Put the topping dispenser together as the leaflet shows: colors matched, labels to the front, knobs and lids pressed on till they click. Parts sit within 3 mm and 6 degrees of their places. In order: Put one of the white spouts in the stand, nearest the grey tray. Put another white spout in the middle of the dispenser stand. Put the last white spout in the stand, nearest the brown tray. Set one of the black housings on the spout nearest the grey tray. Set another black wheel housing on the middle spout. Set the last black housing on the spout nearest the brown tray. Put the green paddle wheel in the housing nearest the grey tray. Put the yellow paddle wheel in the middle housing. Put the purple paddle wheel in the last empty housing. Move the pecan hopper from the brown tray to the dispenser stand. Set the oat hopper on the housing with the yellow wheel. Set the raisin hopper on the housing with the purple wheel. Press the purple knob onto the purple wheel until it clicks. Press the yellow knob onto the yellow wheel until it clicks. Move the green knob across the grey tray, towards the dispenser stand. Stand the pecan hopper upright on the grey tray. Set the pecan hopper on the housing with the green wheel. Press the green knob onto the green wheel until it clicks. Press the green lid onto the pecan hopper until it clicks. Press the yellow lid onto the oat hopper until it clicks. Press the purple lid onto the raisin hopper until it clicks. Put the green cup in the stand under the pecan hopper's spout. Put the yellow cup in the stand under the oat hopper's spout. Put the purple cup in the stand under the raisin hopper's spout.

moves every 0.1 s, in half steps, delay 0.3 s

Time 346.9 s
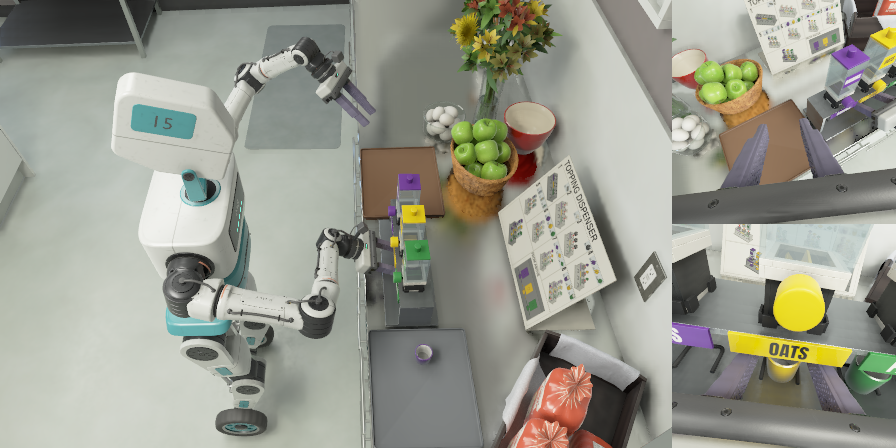C552 R541831469589546501501499400068e476776397 L512761551567569474464500407044e418760602

R483496501
R465490501
R449484495e500492491
R440480486e500486487
R443480463
R451482437
R460486413e482488423
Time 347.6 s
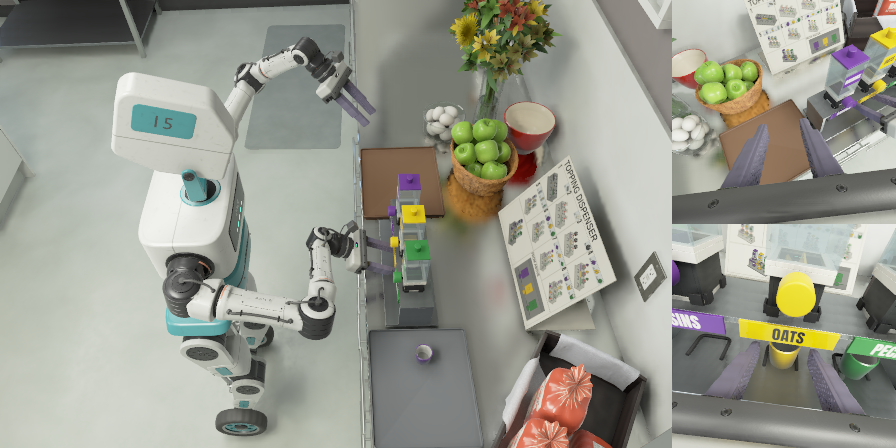C552 R531828468589546501502499400068e476775395 L512761551567569474464500407044e417760602

R467488401e473482409
R474488393e462478399
R482490389e449474391
R491492390e437474393
R497492389e423476397
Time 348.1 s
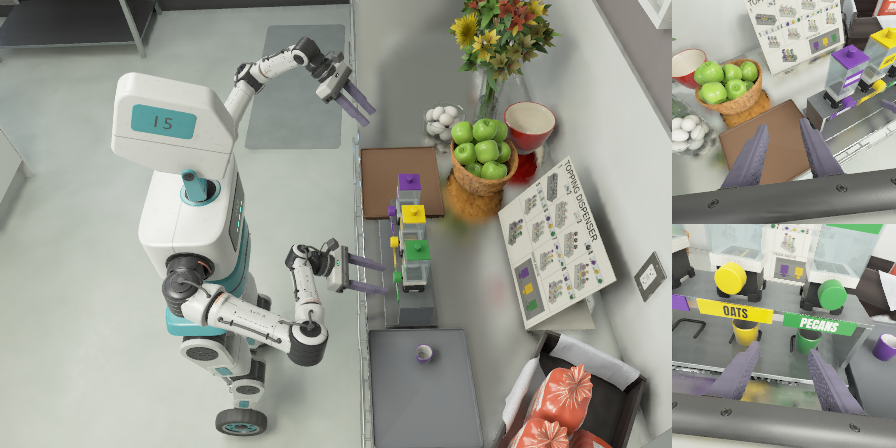C552 R520824445589546501502499400068e469771372 L512761551567569474464500407044e417761602

R508492390e412478402
R521494393e408480415
R537494404
R549494415
R559496433
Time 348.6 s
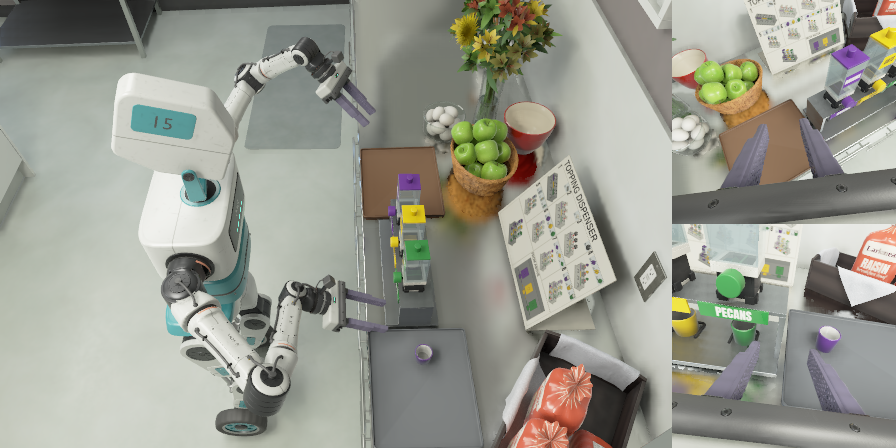C552 R521822414589546501502499400068e447764345 L512761551567569474464500407044e418761602

R563496451
R550496470
R531498486e506492504
R514500496e510492507
R504500500
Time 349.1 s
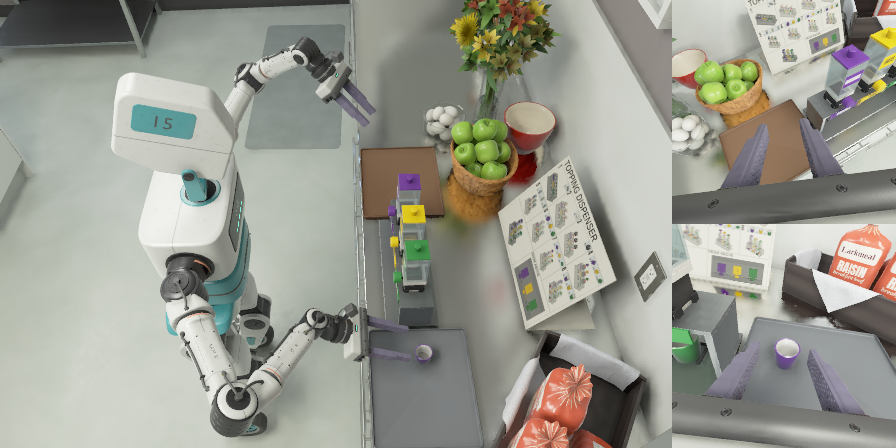C552 R535820398589546501502499400068e438762338 L512761551567569474464500407044e417760602

R500500500502500499500
hold
R500500500
R501502502
R509512500
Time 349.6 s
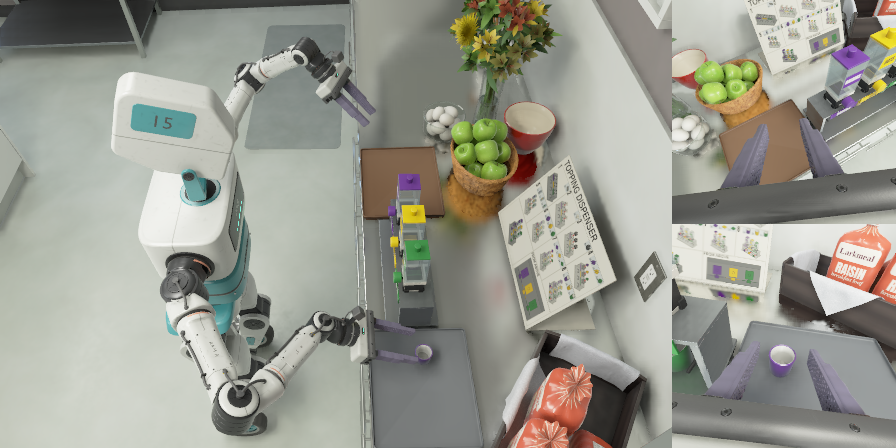C552 R537820397589546501501500400068e438761338 L512761551567569474464500407044e417760602

R520524500
R533542500
R542554500
R535548499
R524530500
